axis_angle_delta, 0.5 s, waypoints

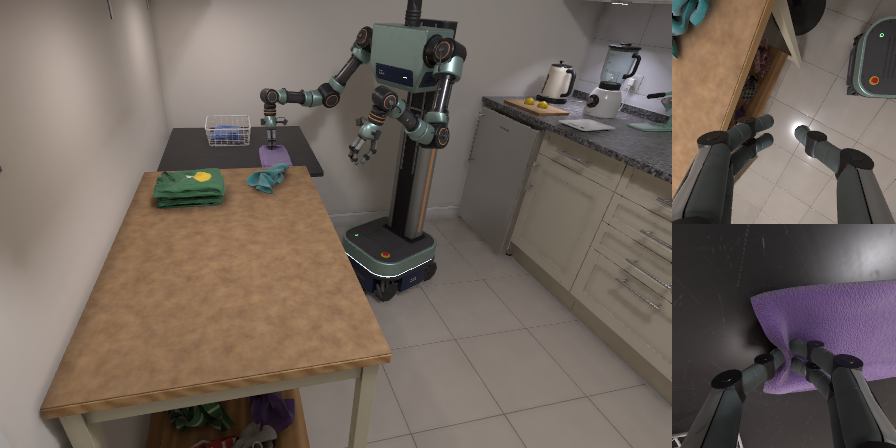R 533 -372 -21, 6 13 -99, 41 90 15, 3, tips 0 -7 145, 12 13 146, -12 13 147. L 518 263 118, 23 -18 -96, -97 0 -23, 22, tips 0 20 145, 12 -19 146, -12 -19 146. Base. Camera 1434 1283 632, -54 -67 -50, -80 60 5

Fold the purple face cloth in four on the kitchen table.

right position: 0.4 1.1 3.5; rotation: -0.78 0.59 -0.20 1.0; gripper: 0.0; thumb: 0.0 2.6 -1.7; index: 0.0 -2.2 -1.0; middle: 0.0 -2.3 -1.0
left position: 0.0 0.0 0.0; gripper: 2.2; thumb: 0.0 0.0 0.1; index: 0.0 -0.1 0.1; middle: 0.0 0.0 0.0
base: 0.0 0.0 0.0
